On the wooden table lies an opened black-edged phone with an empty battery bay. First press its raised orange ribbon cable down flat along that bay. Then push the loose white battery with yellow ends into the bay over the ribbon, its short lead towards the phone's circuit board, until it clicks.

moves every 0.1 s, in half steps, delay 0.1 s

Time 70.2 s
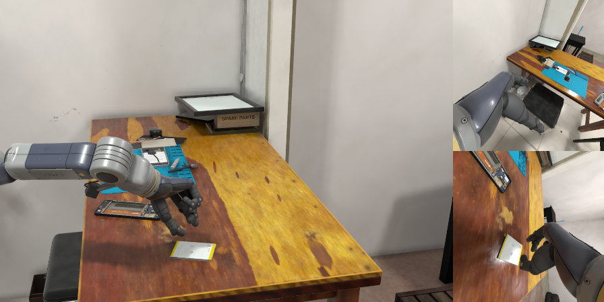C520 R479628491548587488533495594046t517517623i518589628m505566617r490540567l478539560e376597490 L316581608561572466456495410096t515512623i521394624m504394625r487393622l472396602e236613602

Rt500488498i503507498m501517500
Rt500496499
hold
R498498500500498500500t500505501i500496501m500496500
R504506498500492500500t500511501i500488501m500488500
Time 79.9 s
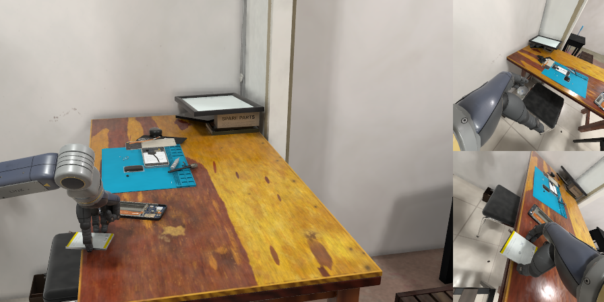C520 R428639502501600500506500600062t516509624i524584625m506587625r490541563l479540557e359610482 L316581608561572466456495410096t515512623i521394624m504394625r487393622l472396602e236613602

R488502504500470500500
R486500504500478500500r500500501l500500501
R488500502500486500500t500501500i500499500r500500501l500500501
R490498500t501499500i500501500r500500499l500500499e498498492
R494494500t501498500i500503500m500502500r500500499l500500499
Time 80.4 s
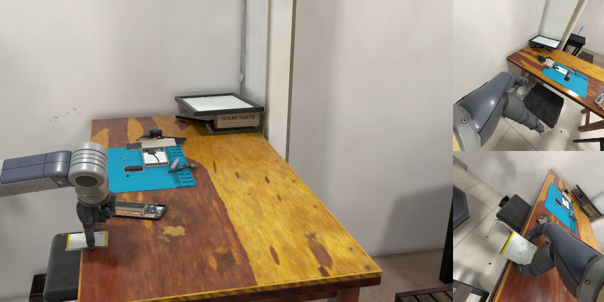C520 R426639503500600500480500598062t515508624i524584625m506587625r490540564l479539558e363607482 L316581608561572466456495410096t515512623i521394624m504394625r487393622l472396602e236613602

R496490500t501496500i500504500m500504500
R498484500t500493500i500508500m500507500r500500501l500500501
R496482500t500493500i500508500m500505500r500500502
R488482498l500500502
R476486495t500498500i500502500r500500502
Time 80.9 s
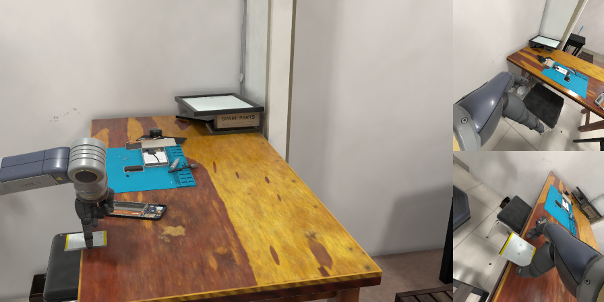C520 R425637503500600500479500598075t515502624i524592625m506593625r490540564l478539558e363607481 L316581608561572466456495410096t515512623i521394624m504394625r487393622l472396602e236613602

R464492491
R456496491
R462498493
R474498495e482508490
R486498496
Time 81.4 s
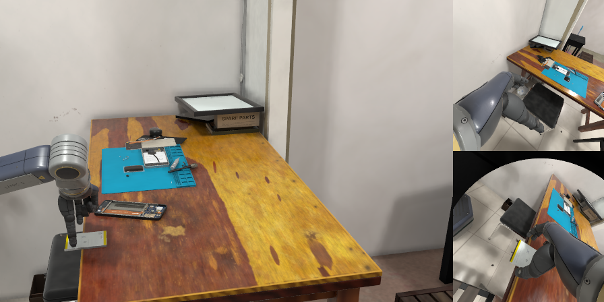C520 R417635501500600500479500598079t515500624i524594625m506594625r490540566l478539559e356611481 L316581607561572466456495410096t515512623i521394624m504394625r487393622l472396602e236613602

hold
hold
hold
R498506500
R498512498500498500500
R498518496
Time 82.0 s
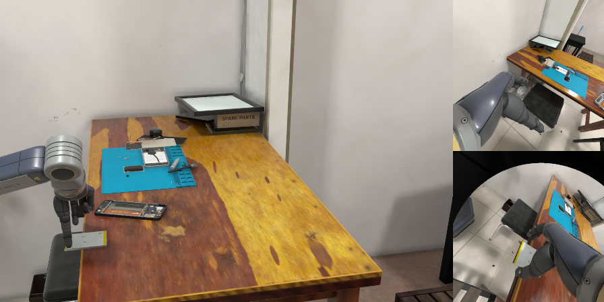C520 R415636501500600500479500598079t515500624i524594625m506594625r490540566l478539559e355612479 L316581608561572466456495410096t515512623i521394624m504394625r487393622l472396602e236613602

R498520496
R498518498
R498512500
R498506500
R498500500
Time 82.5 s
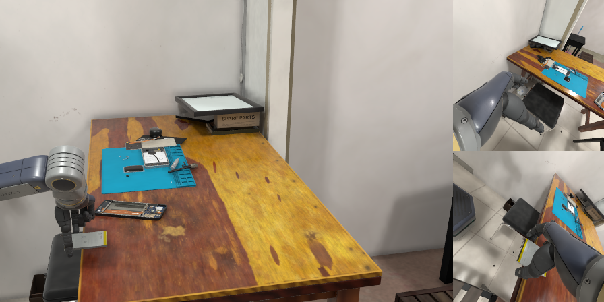C520 R416641500500600500478500598079t515500624i524594625m506594625r490540566l478539559e354612480 L316581608561572466456495410096t515512623i521394624m504394625r487393622l472396602e236613602

hold
Rt500505500i500495500m500495500
Rt500513500i500487500m500487500
Rt500505500i500497500m500498500
Rt500502500i500497500m500498500
Rt500501500i500498500m500499500
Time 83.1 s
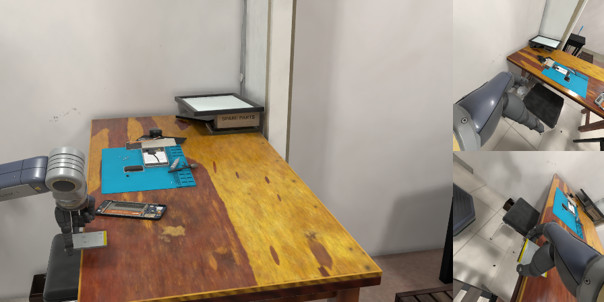C520 R416641500500600500478500598062t515508624i524585625m506585625r490540566l478539559e354612480 L316581608561572466456495410096t515512623i521394624m504394625r487393622l472396602e236613602

Rt500508500i500494500m500494500r500500499l501500499
Rt500514500i500492500m500492500r500500497l501500497
Rt500515499i499492500m500493499
Rt501515499i499491500m500492499r500500497
Rr500500497l500500498
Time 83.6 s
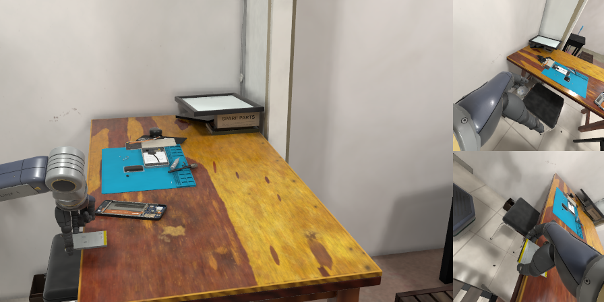C520 R416641500500600500478500598060t515509625i524584625m506584625r491540564l479540557e354612480 L316581608561572466456495410096t515512623i521394624m504394625r487393622l472396602e236613602

Rl500500498
Rr500500497l500501498
hold
Rr499500497l500501498
R498496500
R498492500
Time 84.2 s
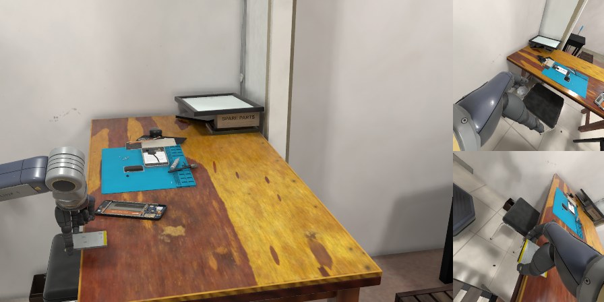C520 R416641500500600500478500598059t515509625i523583626m506584625r490540559l479541554e354612480 L316581608561572466456495410096t515512623i521394624m504394625r487393622l472396602e236613602

R500484500r500501498l500501498
R502478500
R506472502500504500500
R508470504500508500500r500502499
R512472508500516500500
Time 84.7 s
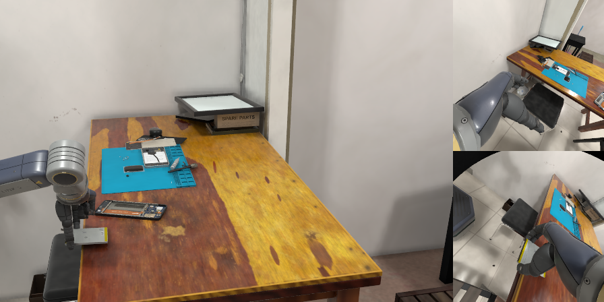C520 R416638500500600500479500598059t515509625i523583626m506584625r490541556l478542551e356611479 L316581608561572466456495410096t515512623i521394624m504394625r487393622l472396602e236613602

R512476512500526500500
R512480512500532498500
R510482514500536498500
R512482514502538500500
R512484514502536500500
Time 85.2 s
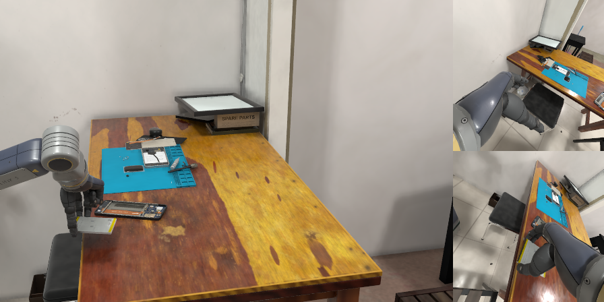C520 R420631503500600500504500600059t515509625i523583626m506584625r490543556l478542551e355612481 L316581608561572466456495410096t515512623i521394624m504394625r487393622l472396602e236613602

R510486512500536500500
R508488514500538498500
R506492514500538498500
R504494512500536500500
R504496512500536500500
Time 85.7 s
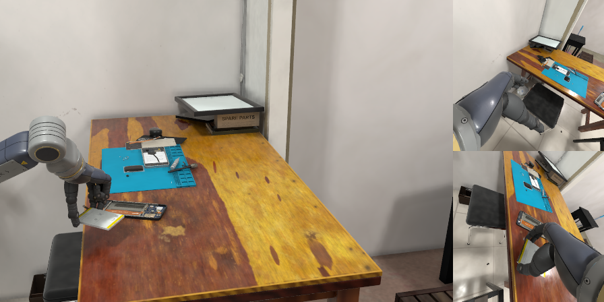C520 R423628507500600500535499594059t515509625i523583626m506584625r490543556l478542551e352615485 L316581608560572466456495410096t515512623i521394624m504394625r487393622l472396602e236613602

R502498512500536500500
R502498512500536500500
R502498512500536498500
R504498512500536498500e480510510
R504498512500536500500e484508508
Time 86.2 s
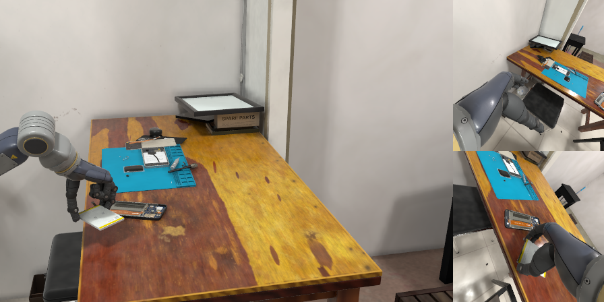C520 R425628511500600501567500574059t515509625i523583626m506584625r490543556l478542551e346619490 L316581608560572466456495410096t515512623i521394624m504394625r487393622l472396602e236613602

R502498512498536500500
R502498512498536500500
R504498512500538500500
R506496514500538498500
R506498514500536498500
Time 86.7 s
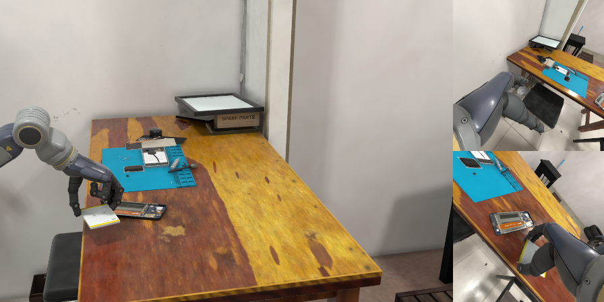C520 R427628514500600500589500546059t515509625i523583626m506584625r490543556l478542551e343621493 L316581608561572466456495410096t515512623i521394624m504394625r487393622l472396602e236613602

R506498514500536500500
R508498512500536500500
R508498512500536500500
R508498514500536500500
R508498514500538500500
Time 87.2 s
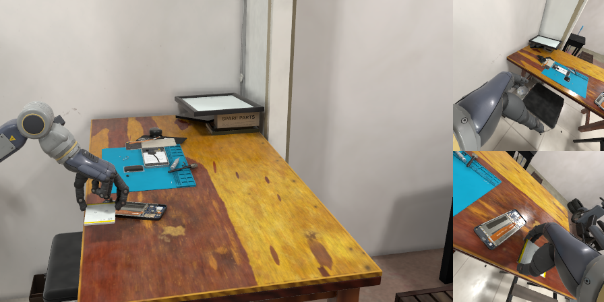C520 R429628518500600500599500513059t515509625i523583626m506584625r490543556l478542551e343621497 L316581608561572466456495410096t515512623i521394624m504394625r487393622l472396602e236613602

R508498512500538500500
R508498512500536500500
R508498514498536500500
R510498514498536500500
R508498514500536500500e528488507
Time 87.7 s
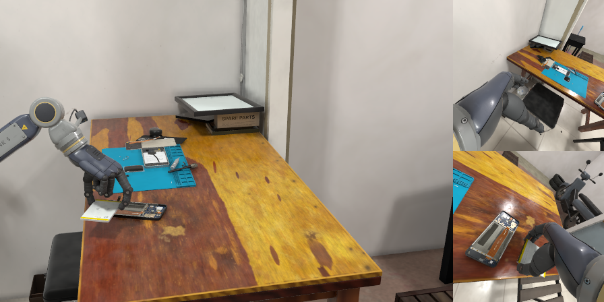C520 R432628521500600500598500482059t515509625i523583626m506584625r490543556l478542551e347620500 L316581608561572466456495410096t515512623i521394624m504394625r487393622l472396602e236613602

R508496512500538500500
R508498512500538500500
R508498514500536500500
R508498514500536500500
R508498512500536500500
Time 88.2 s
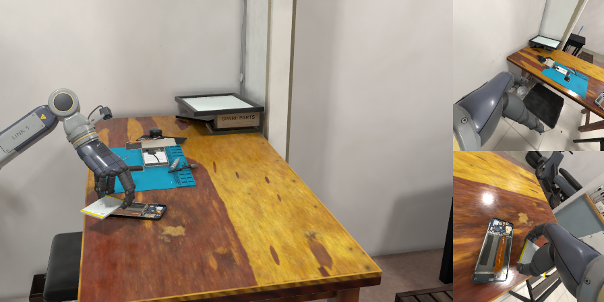C520 R435628525500600500584500446059t515509625i523583626m506584625r490543556l478542551e355616504 L316581608561572466456495410096t515512623i521394624m504394625r487393622l472396602e236613602

R508498512500536500500
R508496512500538500500
R508496514500538500500
R508498514500536500500
R508498512500536498500
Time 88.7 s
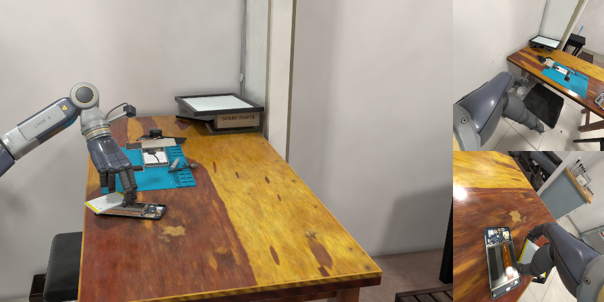C520 R438628528500600500563500423059t515509625i523583626m506584625r490543556l478542551e363611511 L316581608561572466456495410096t515512623i521394624m504394625r487393622l472396602e236613602

R508498512500536498500
R508498514500536500500
R508500514500536498500
R508504512500536496500
R508504512500536496500
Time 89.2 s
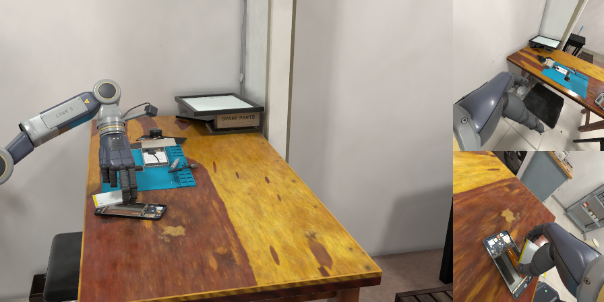C520 R441628533501600500530500405059t515509625i523583626m506584625r490543556l478542551e370604519 L316581608561572466456495410096t515512623i521394624m504394625r487393622l472396602e236613602

R508504514502536496500
R508504512502536496500
R506504512500536496500
R506504512500532496500
R504502508500524498500
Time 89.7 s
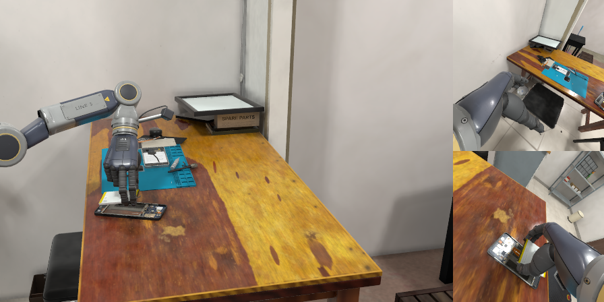C520 R443630536504600500500500400059t515509625i523583626m506584625r490543556l478542551e375595527 L316581608561572466456495410096t515512623i521394624m504394625r487393622l472396602e236613602

R500500506502516498500
hold
hold
hold
hold
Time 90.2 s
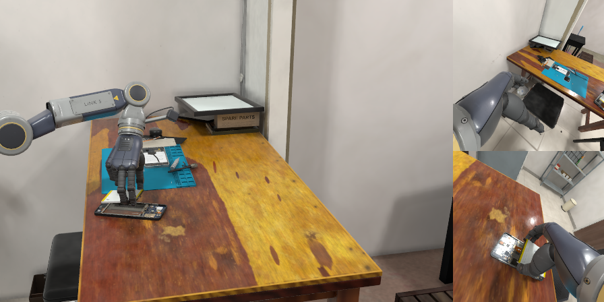C520 R445631538506600499483500401059t515509625i523583626m506584625r490543556l478542551e377590530 L316581608561572466456495410096t515512623i521394624m504394625r487393622l472396602e236613602

R498498498
R500498496
hold
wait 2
R496502500498500498500
R496508500498502494500
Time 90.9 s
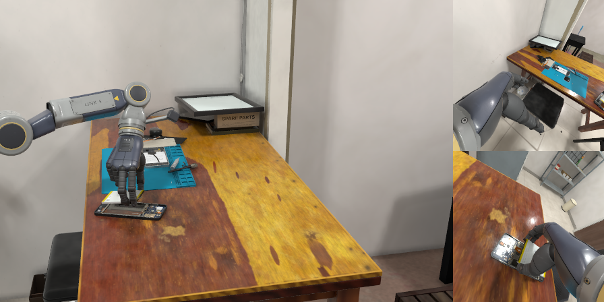C520 R445631537506600499483500401059t515509625i523583626m506584625r490543556l478542551e377590530 L316581608561572466456495410096t515512623i521394624m504394625r487393622l472396602e236613602

R496516500498502492500
R498518498500500492500
R498516498500500494500
R498512498
R496508500
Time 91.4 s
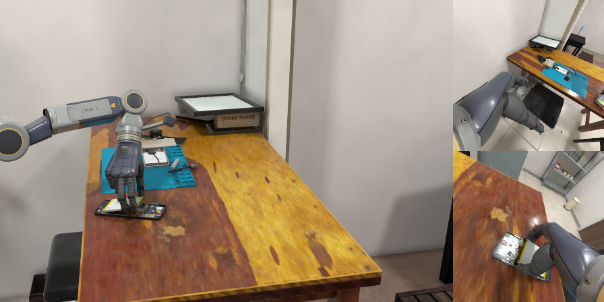C520 R445636537511599498482500402059t515509625i523583626m506584625r490543556l478542551e375593529 L316581608561572466456495410096t515512623i521394624m504394625r487393622l472396602e236613602

R496504500
R494502500
R492498500
R492496500
R492498500
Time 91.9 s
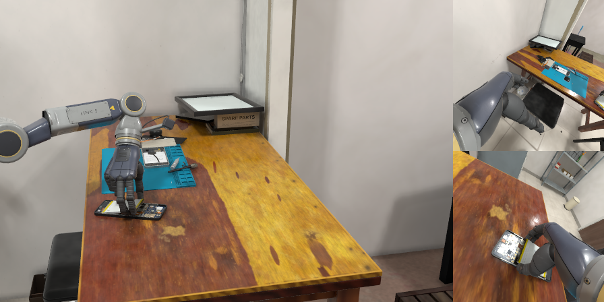C520 R444637538512599498482500402059t515509625i523583626m506584625r490543556l478542551e374594529 L316581608561572466456495410096t515512623i521394624m504394625r487393622l472396602e236613602

hold
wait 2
Rt500508500i500496500m500496500
Rt501500500i500499500m500499500
Rt500498500i500502500m500501500
Rt500498500i500503500m500503500
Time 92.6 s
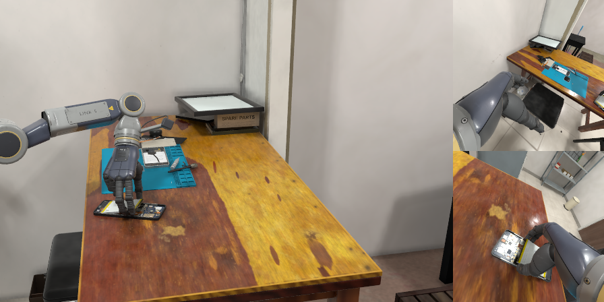C520 R444637538511599498482500402060t515508625i524584626m506584626r490543556l478542551e374595529 L316581608561572466456495410096t515512623i521394624m504394625r487393622l472396602e236613602

Rt500497500i500504500m500504500
Rt500496500i500505500m500505500r500499502l500499501
Rm500504500r500498506l501497503
Rr500498506l500499504
Rt499499500r500499503l500499503
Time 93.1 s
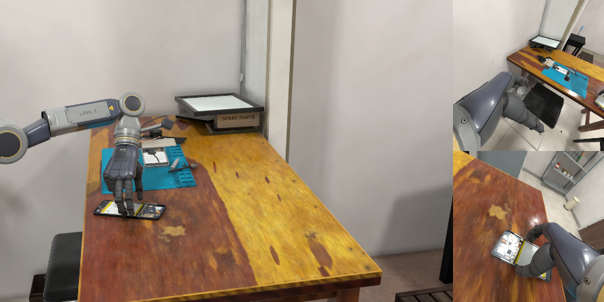C520 R444637538511599498482500402071t516503625i524590626m506590626r490541559l478540553e374595529 L316581608561572466456495410096t515512623i521394624m504394625r487393622l472396602e236613602

Rr500500505l500501504
R498492498l501499504
R498484498l501499504
R498470500
R498456500r500500501
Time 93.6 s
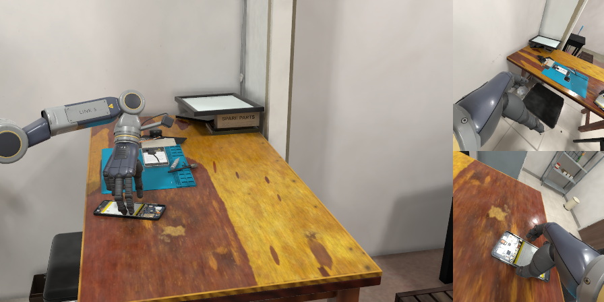C520 R444635538511599498482500402073t515503625i524590626m506590625r490541565l479539559e374595529 L316581608561572466456495410096t515512623i521394624m504394625r487393622l472396602e236613602

R496454500498492498500
R492464500494484496500e488512506
R490478500490476496500e478524505
R490486500488470496500
R490492500488468496500
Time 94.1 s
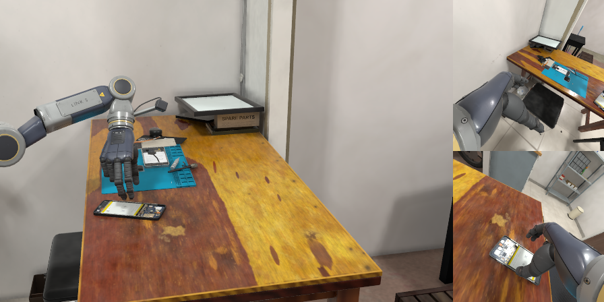C520 R443626538514599495496495400073t515503625i524590626m506590625r490540566l479539559e372597530 L316581608561572466456495410096t515512623i521394624m504394625r487393622l472396602e236613602

R488492500488468494500
R488492500488468494500
R488494500488466494500
R488498500490466494500
R488498500490468494500
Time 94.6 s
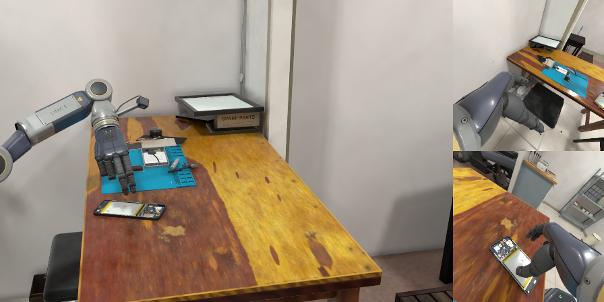C520 R440624538522597489527484405073t515503625i524590626m506590625r490540566l479539559e365606524 L316581608561572466456495410096t515512623i521394624m504394625r487393622l472396602e236613602

R490498500488468494500
R490500500488468496500
R488500500488468496500
R488498500488468494500
R488498500488468494500
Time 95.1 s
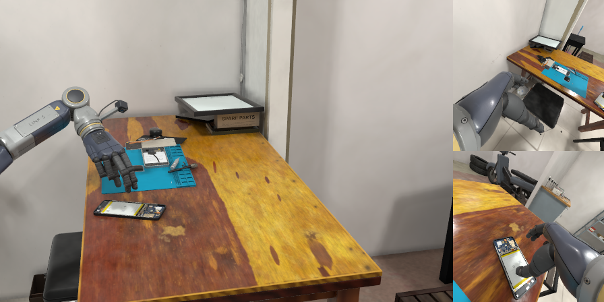C520 R438624538529595487553472420073t515503625i524590626m506590625r490540566l479539559e357614517 L316581608561572466456495410096t515512623i521394624m504394625r487393622l472396602e236613602

R488498500490466494500
R490498500490466494500
R490500498488468494500
R488502498488468494500
R488502500490468494500
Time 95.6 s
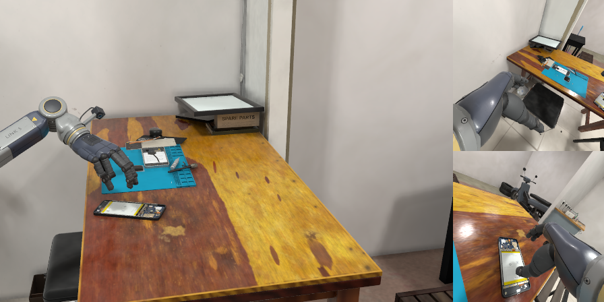C520 R436624538538591487573461443073t515503625i524590626m506590625r490540566l479539559e347620509 L316581608561572466456495410096t515512623i521394624m504394625r487393622l472396602e236613602

R490502500490468494500
R490506498488468494500
R488508498488466494500
R488506498488466494500
R490504498490472496500
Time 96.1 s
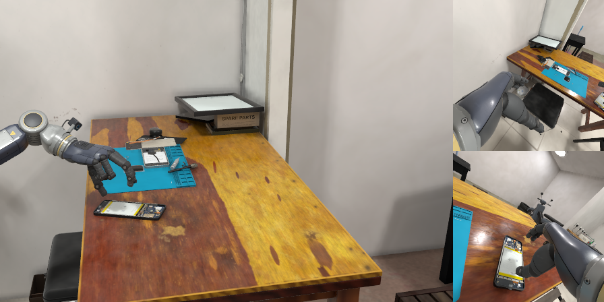C520 R434626538546588490583454470073t515503625i524590626m506590625r490540566l479539559e333624504 L316581608561572466456495410096t515512623i521394624m504394625r487393622l472396602e236613602

R492504500494478496500
R496502500496486498500
hold
hold
hold
Rt505503500i500504499m500501500
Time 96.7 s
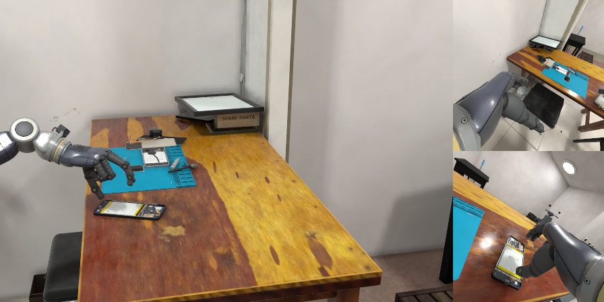C520 R433627539549587492586450488073t515503625i524590626m506590625r490540566l479539559e325625502 L315581608561572466456495410096t515512623i521394624m504394625r487393622l472396602e236613602

Rt532521499i501518496m500510500r500499505l500500501
Rt553546487i502532488m499532497r498509534l500500514
Rt550568468i502540479m499545489r494551553l492522540
Rt518576454i502534478m498544482r493595531l482564537
Rt489560460m499531480r495589501l478580510
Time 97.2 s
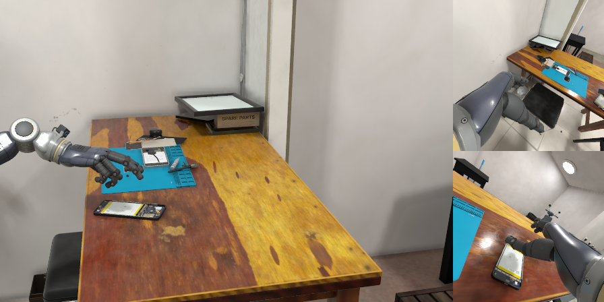C520 R433627539549587492586450487057t574557605i526628610m506629620r486566615l477547590e326625502 L315581608561572466456495410096t515512623i521394624m504394625r487393622l472396602e236613602

R498500498t481534477i501508492m499515488l486559488
Rt493510492i499499501m500504496r500513491l496523487
Rt497495504i493477518m499483512r500494504
Rt495480512i490447527m499430518r502455516l502482511
Rt483466513i493423520m501401486r505414496l512439509
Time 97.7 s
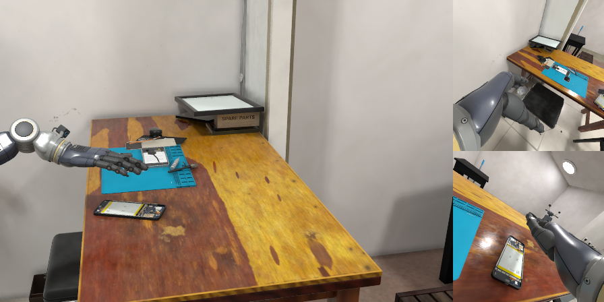C520 R433627538549587492586450487025t560601576i524634607m504646608r483636606l458618590e325625502 L315581608561572466456495410096t515512623i521394624m504394625r487393622l472396602e236613602

R498498500t471456503i497434506m502418459r506416459l517426483
Rt470462497i500460497m503462457r505450451l515444459
Rt480476494l510479462
Rt489488496i501493498m500498493
Rt496497496i501496499m500500495r500500494l501500495
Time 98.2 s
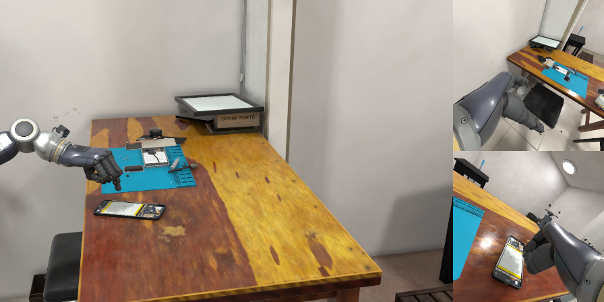C520 R433627539549587492586450487000t524547584i517551625m506543579r490540571l478539563e325625502 L315581608561572466456495410096t515512623i521394624m504394625r487393622l472396602e236613602

R500504498t498498498i500498500r500501495
R502516498
R506532498t499499499
R508544498
R508546496
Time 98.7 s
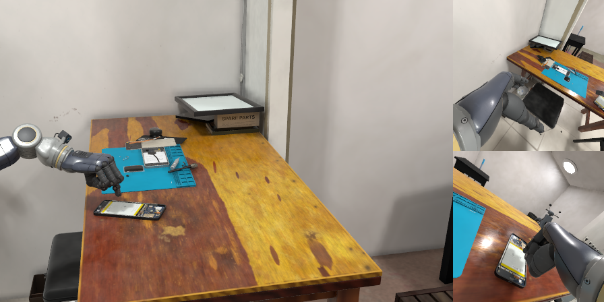C520 R434632539549587492586450488000t521544580i517547624m506544575r490540566l478539560e325625502 L315581608561572466456495410096t515512623i521394624m504394625r487393622l472396602e236613602

R506538496
R504526498
R502518500
R500514500
R500520498500500500500 L500500498
